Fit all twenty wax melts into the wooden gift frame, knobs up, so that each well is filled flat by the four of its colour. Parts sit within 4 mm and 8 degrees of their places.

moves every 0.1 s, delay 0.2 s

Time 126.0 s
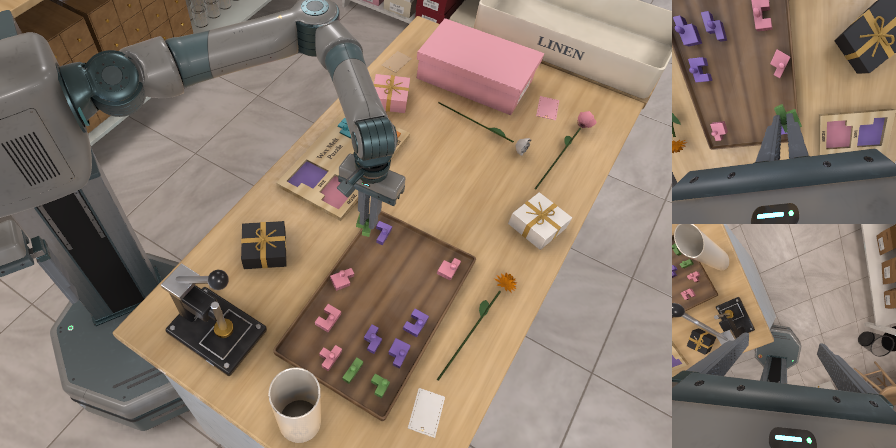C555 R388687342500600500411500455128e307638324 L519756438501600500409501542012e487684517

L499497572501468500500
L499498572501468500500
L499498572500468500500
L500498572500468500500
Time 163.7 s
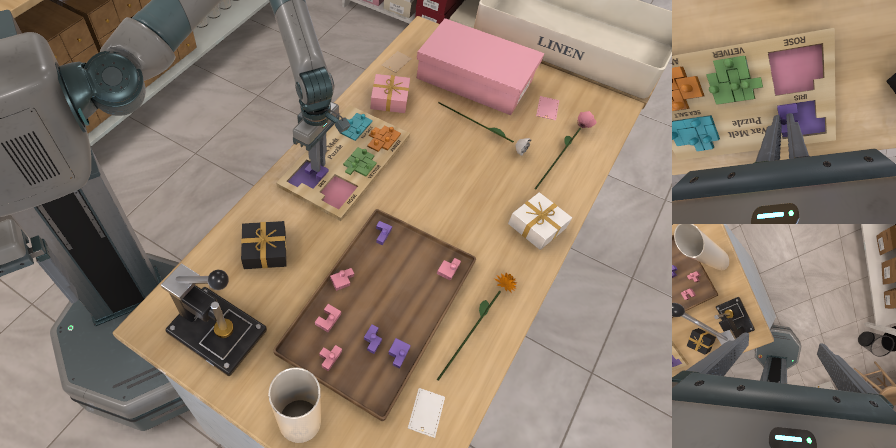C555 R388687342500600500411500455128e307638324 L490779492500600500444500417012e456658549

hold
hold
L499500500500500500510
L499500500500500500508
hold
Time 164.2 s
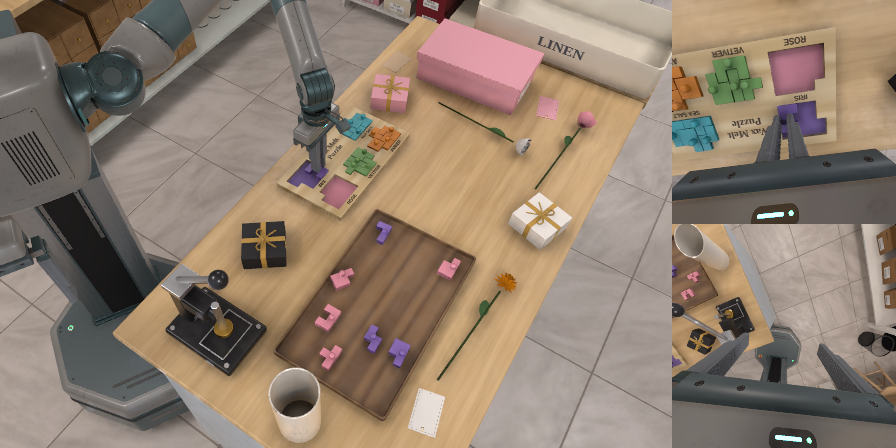C555 R388687342500600500411500455128e307638324 L490779492500600500444500417022e456658549

hold
L499497501
L499490501
L500480498500502499500
L501469491500507499500
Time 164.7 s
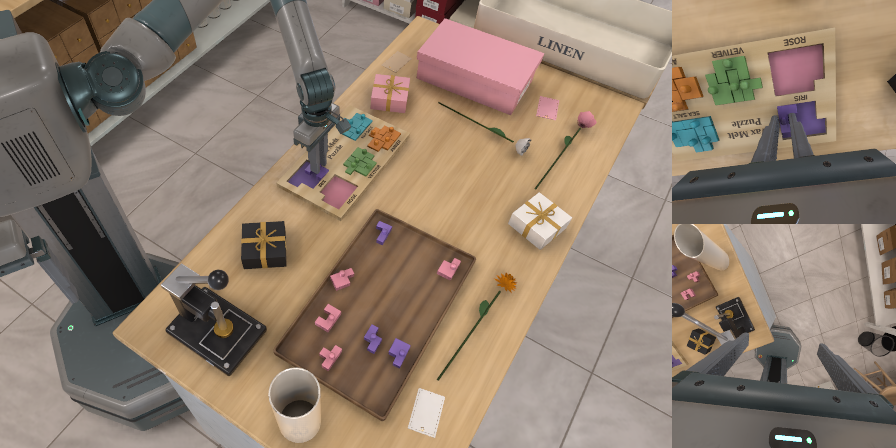C555 R388687342500600500411500455128e307638324 L490778492500600500444500417020e456658549

L506465479500513500505
L512469462500519500500
L518479448500523500500
L521488438500524500500
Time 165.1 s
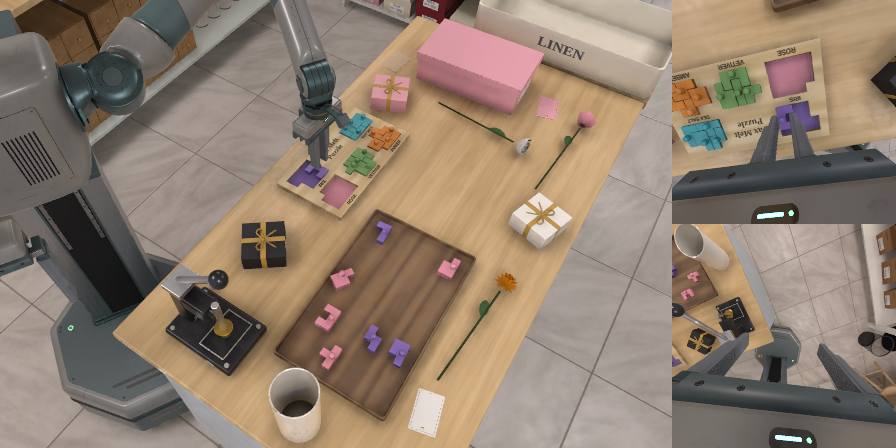C555 R388687342500600500411500455128e307638324 L492769486500600500435500424025e456656548

L522495434500525500500
L523498433500525500500
L522498432500525500500
L522498432499525500500
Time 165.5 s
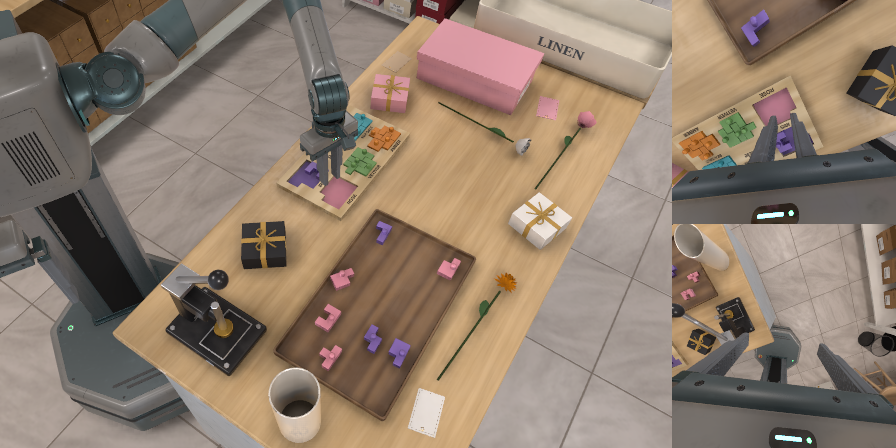C555 R389687342500600500411500455128e307638324 L499766466500600501417500445025e470664538

L522499432499525499500
L523499432499525499500
L523499432500525499500
L523499432500525499500
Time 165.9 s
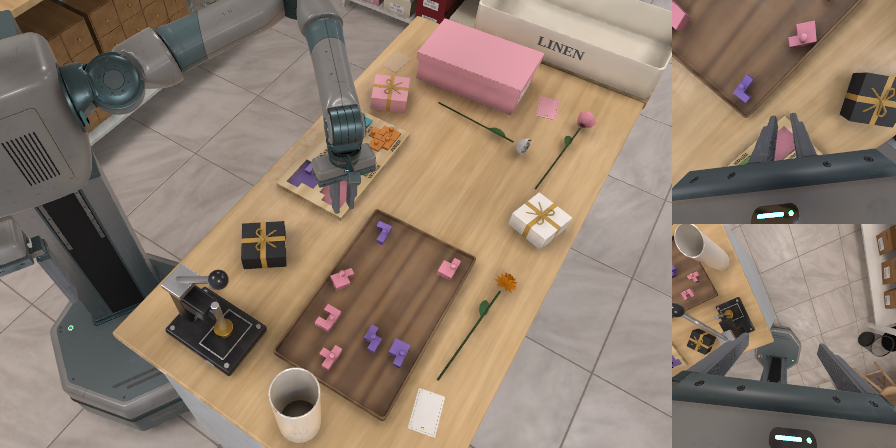C555 R388687342500600500411500455128e307638324 L507766444500600500405500470025e483678523

L522499432500525500500
L522499433500525500500
L522499433499525500500
L522498433499525499500
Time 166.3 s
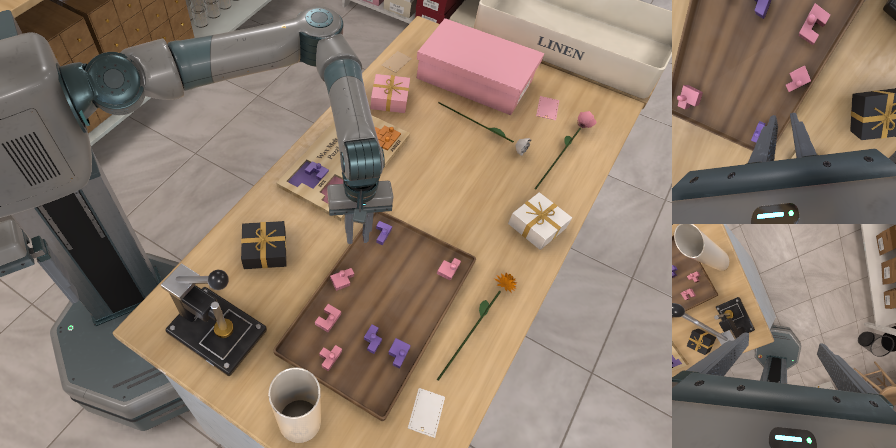C555 R388687342500600500411500455128e307638324 L515766422499600501400499498025e493695504

L522499433499525499500
L523498432500525498500
L523499432500525498500
L523499433500525498500
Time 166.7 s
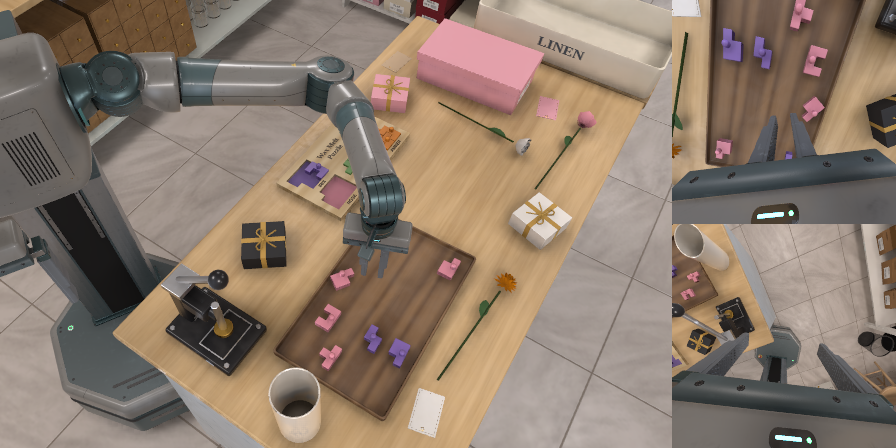C555 R388687342500600500411500455128e307638324 L523766400499600500403499525025e496707481

L522499436500524499500
L520500441500523499500
L518502448500520499500
L515506456499518498500
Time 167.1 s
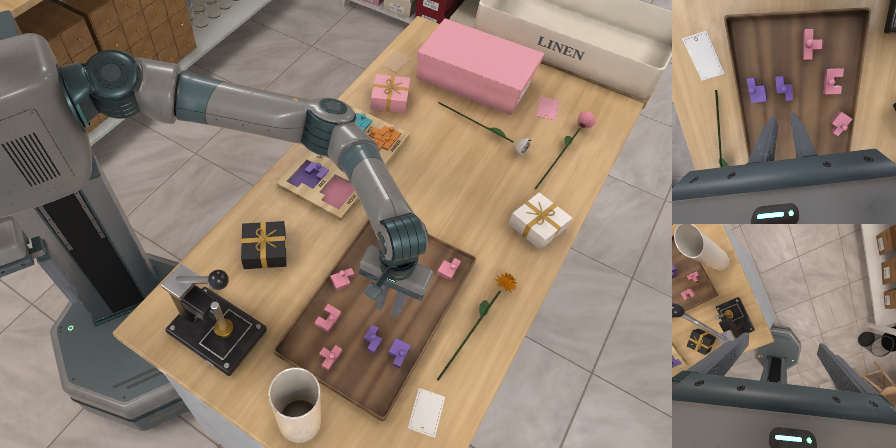C555 R388687342500600500411500455128e307638324 L530767379498600501414498550025e495711456

L512510465499515498500
L509515477499511498500
L506517487500508498500
L503514495
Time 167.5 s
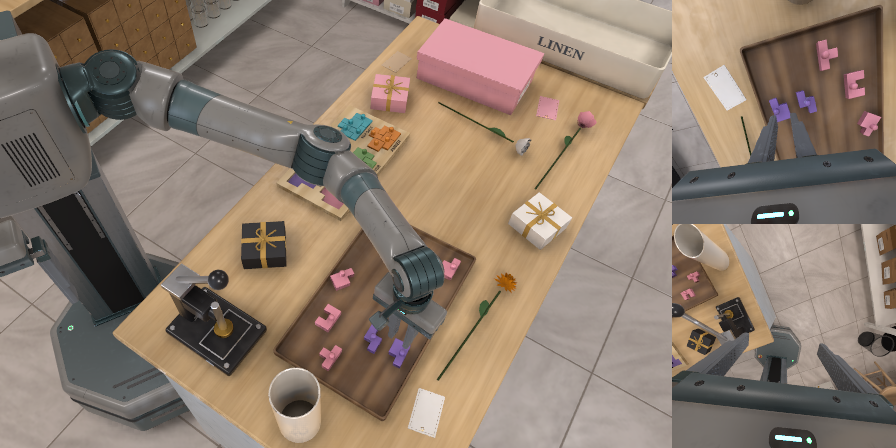C555 R388687342500600500411500455128e307638325 L534770366499600501424499565025e492711440

L500510499
hold
hold
hold
